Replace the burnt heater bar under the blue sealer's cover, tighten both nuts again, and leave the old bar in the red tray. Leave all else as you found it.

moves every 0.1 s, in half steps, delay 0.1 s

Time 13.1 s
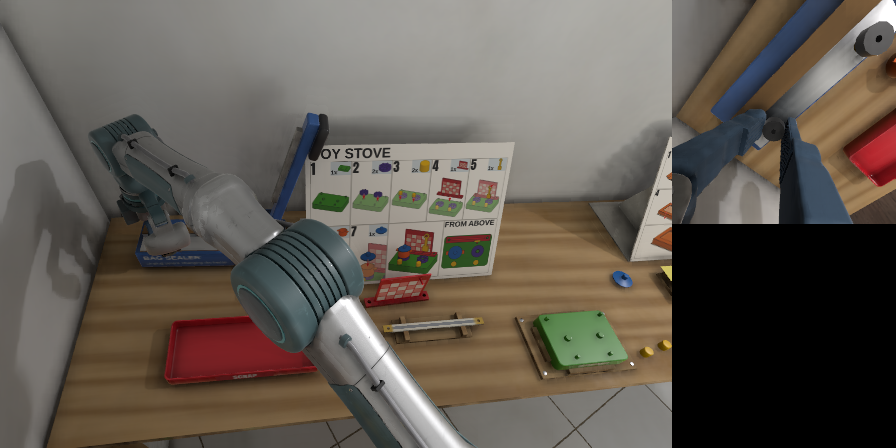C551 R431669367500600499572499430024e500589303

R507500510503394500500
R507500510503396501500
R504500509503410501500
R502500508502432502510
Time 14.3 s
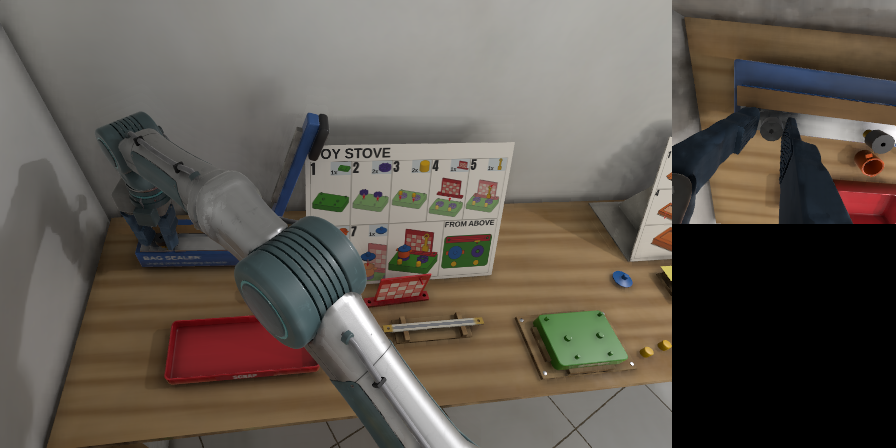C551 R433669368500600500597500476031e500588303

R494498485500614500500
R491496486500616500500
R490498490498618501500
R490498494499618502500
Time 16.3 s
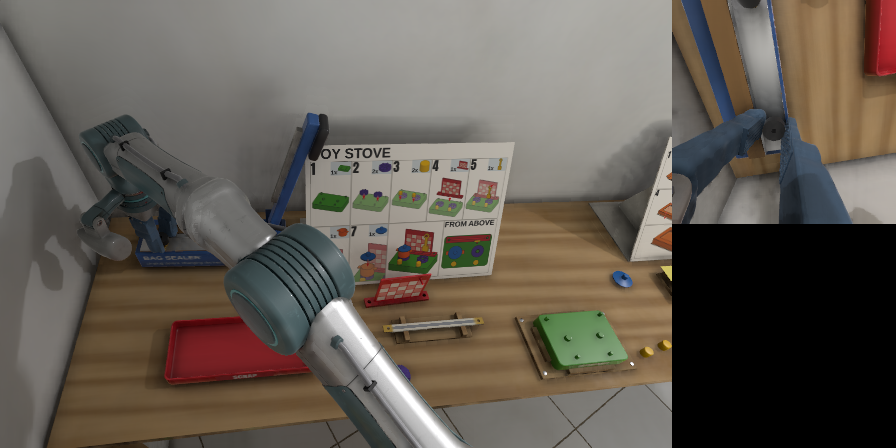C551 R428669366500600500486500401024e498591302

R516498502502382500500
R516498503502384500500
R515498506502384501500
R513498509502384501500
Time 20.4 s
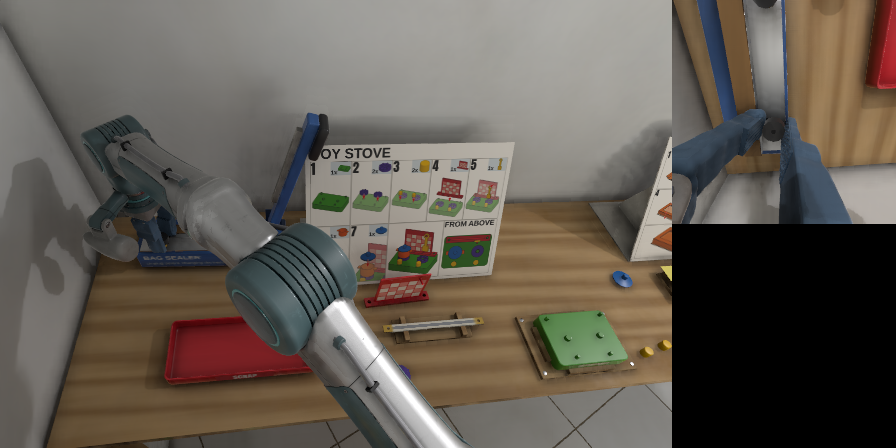C551 R429669366500600500497500400024e498590302

R514498502502384500500
R513498504502384500500
R512498507502382501500
R510498510503382499500
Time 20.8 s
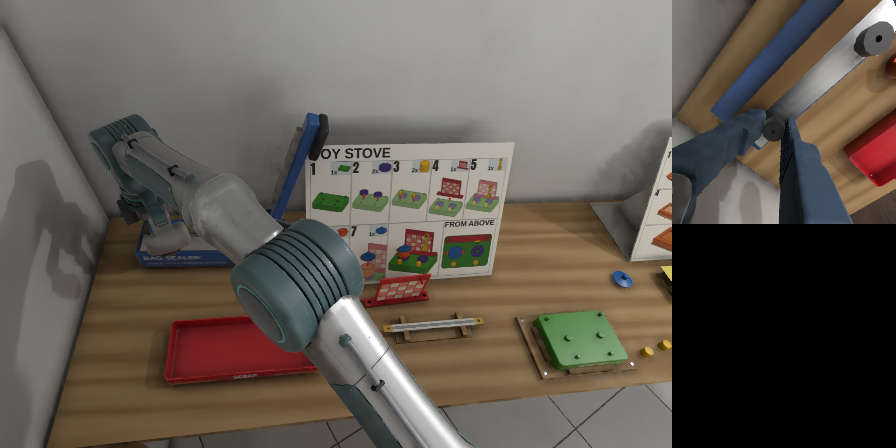C551 R431669367500600499573499432024e500589303

R507498510503384500500
R504498511503396501500
R503498509503414501500
R501498506502442502510
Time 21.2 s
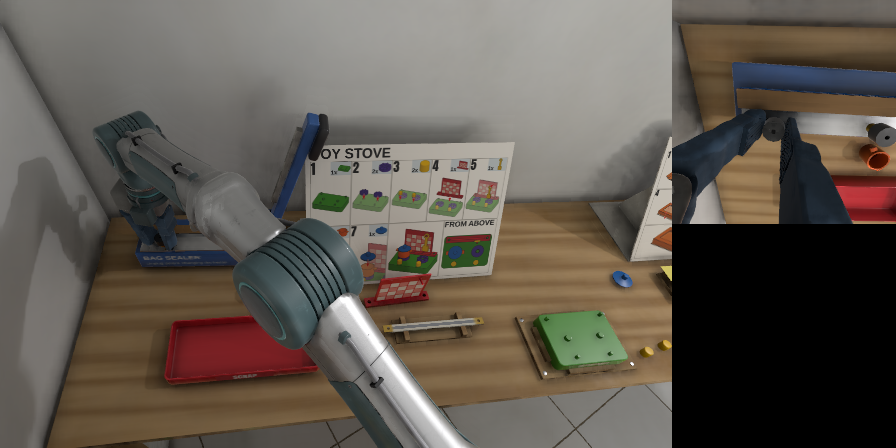C551 R432669369501600499600499500024e500591304

R502498502502472502507
hold
hold
R503496496500516500500
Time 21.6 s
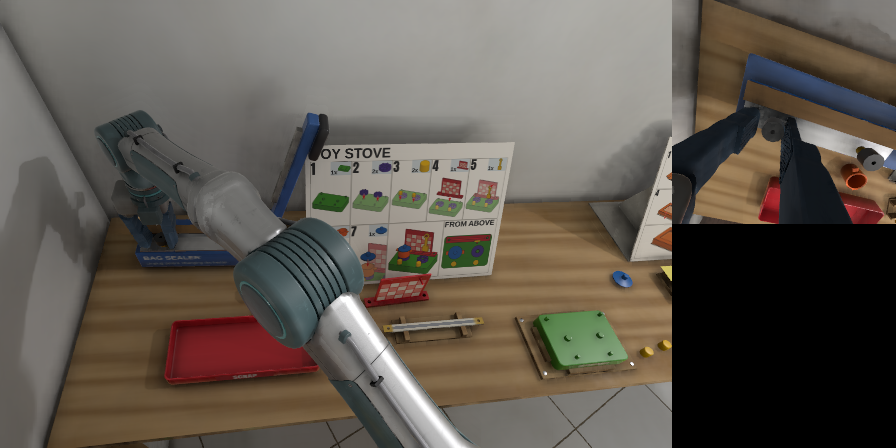C551 R432669369500600500599500513031e500590304

R505494493500542500500
R505494490500572500500
R502494486500596500500
R498496486500612500500
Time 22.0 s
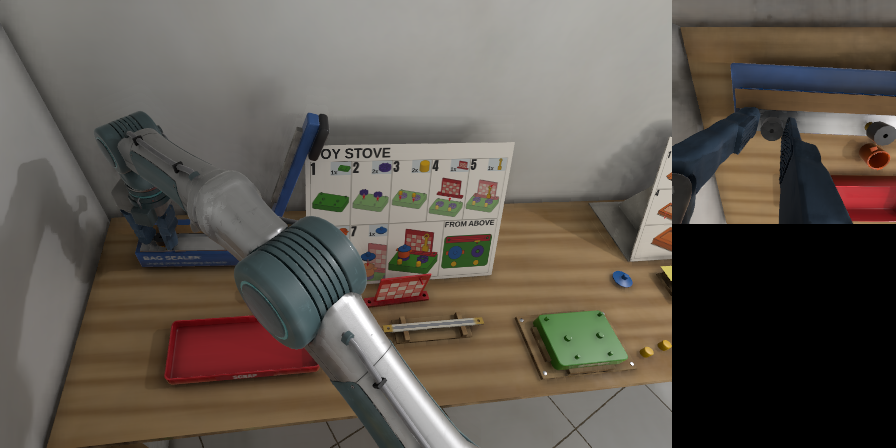C551 R432668368500600500594500466031e500588303

R495498485500616500500
R491498489498616501500
R489498491499616501500
R489498495498618499500
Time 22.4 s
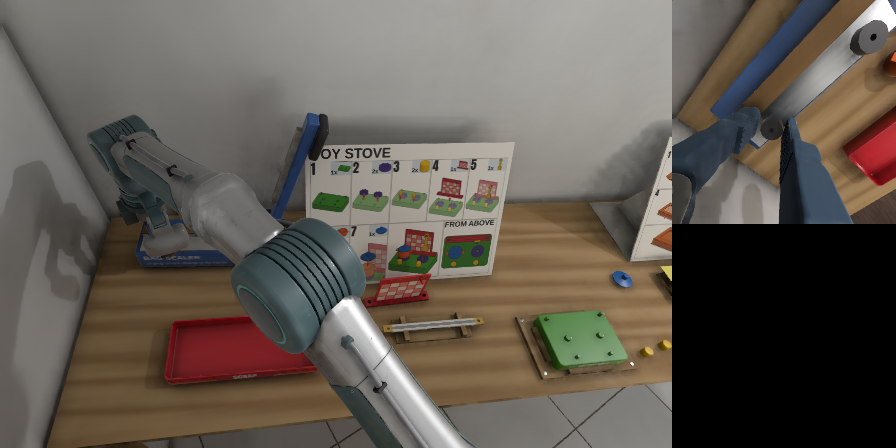C551 R430668366500600500537500407031e499588302

R489496496498618499500
R488498498500616500500
R488500503500616502500
R489502505500606500500
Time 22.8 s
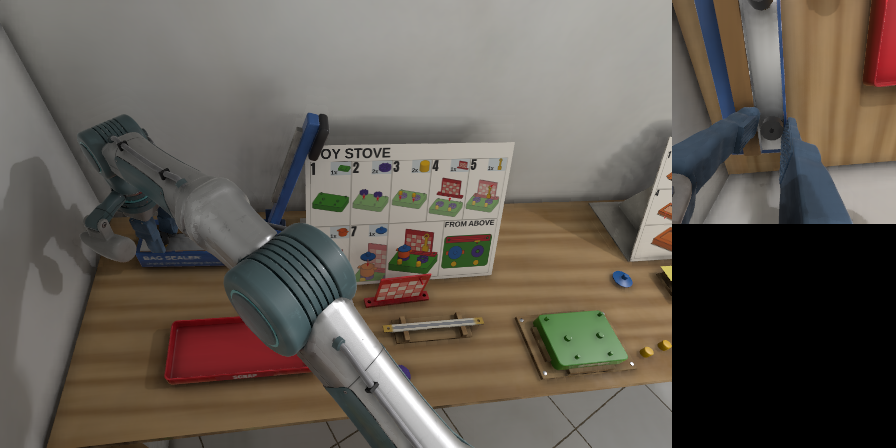C551 R427669366500600500454500411031e497591302

R495500507498586501500
R499498506500558500485
hold
R503498500502506501500
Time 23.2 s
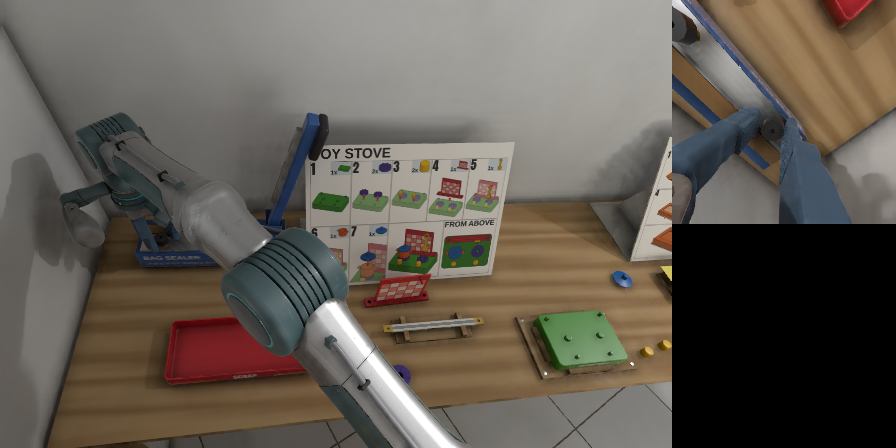C551 R426669367501600500420501440025e496594304

hold
R504498495500486500500
R506496495500458500500
R509496495500428500500
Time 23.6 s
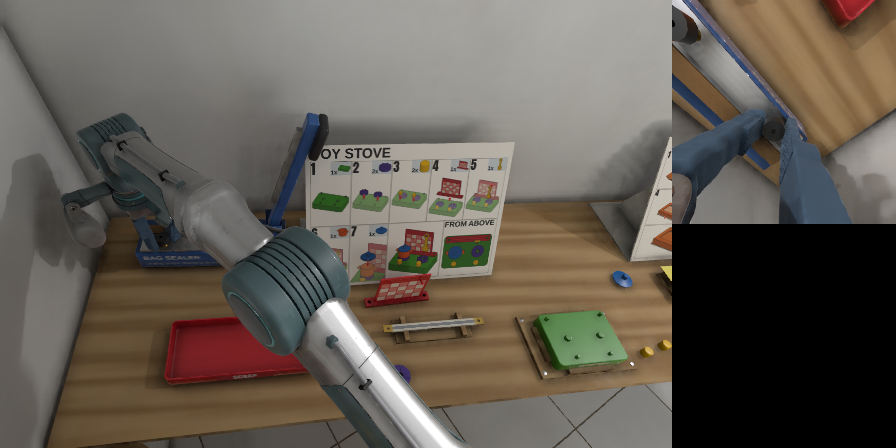C551 R427669367500600500429500430024e497593303

R513496493500404500500
R514496495500390500500
R516496497500384500500
R516496500502382501500
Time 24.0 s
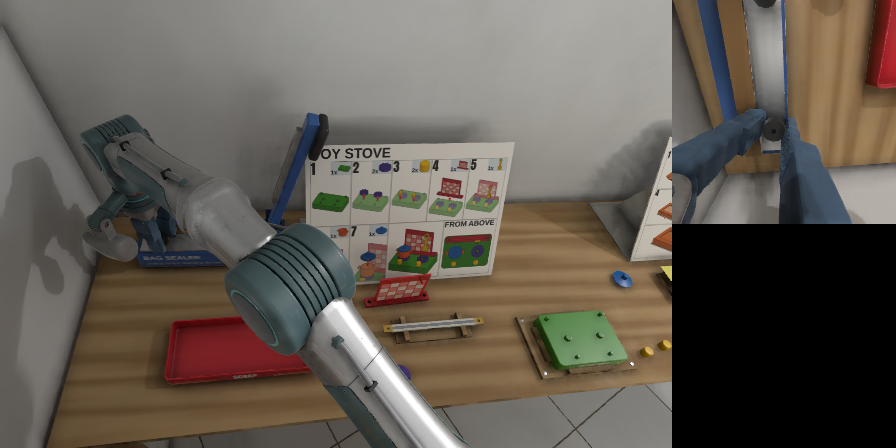C551 R429669366500600499497499400024e498590303

R514496502502384500500
R513496505502384500500
R512496507503384499500
R510496510503384499500
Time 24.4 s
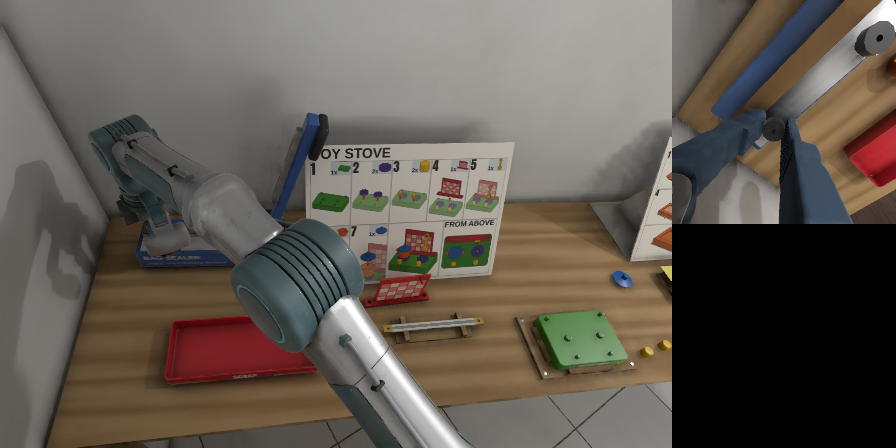C551 R431669367500600499573500432024e500589303

R508496512503384500500
R506496510503394501500
R503496509503412501500
R503496508502442502500
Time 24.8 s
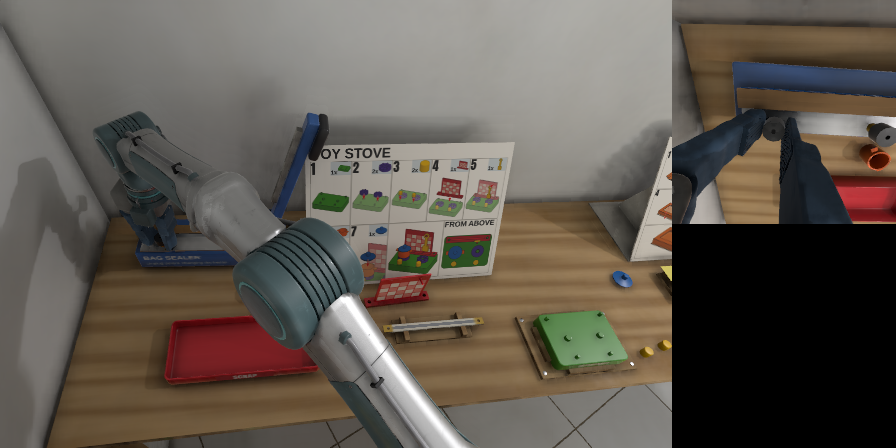C551 R432669369501600499600499501024e500590304

R502496504502474502500
hold
hold
R502496500502500500510
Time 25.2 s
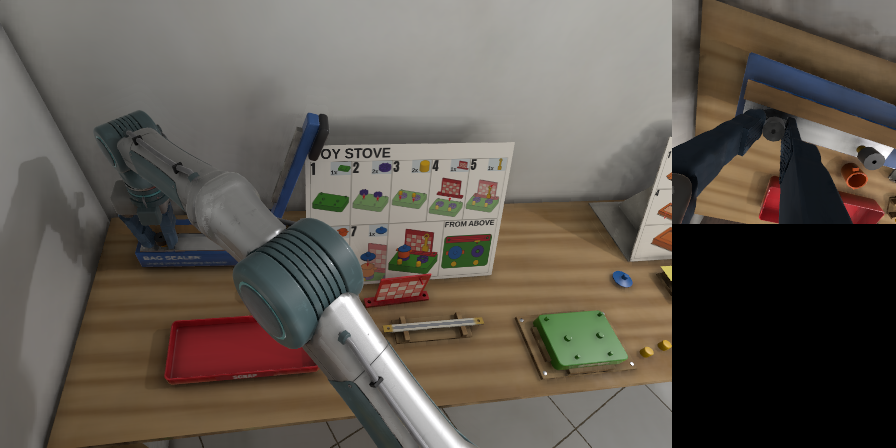C551 R432669369500600500599500513024e500590304

R502496500502500500507
R500498500500502502500
R500498498
R502498498500506500500
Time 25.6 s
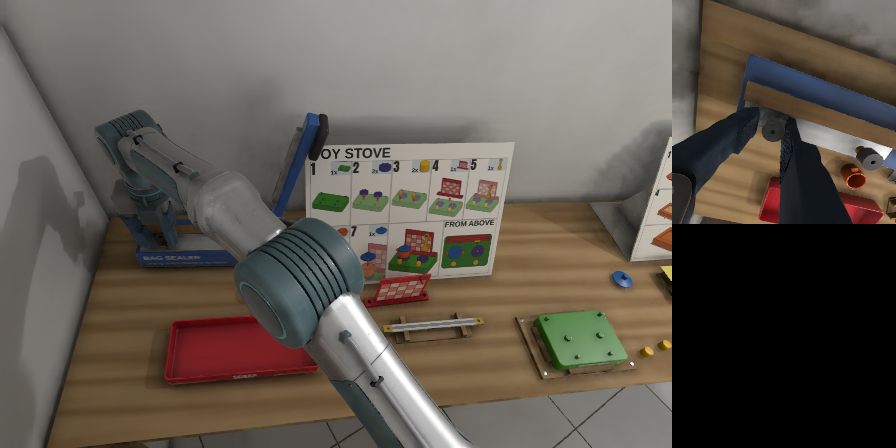C551 R432669370500600500599500512031e500590304

R505496495500528500500
R507494491500556500500
R505494488500584500500
R499496486500604500500
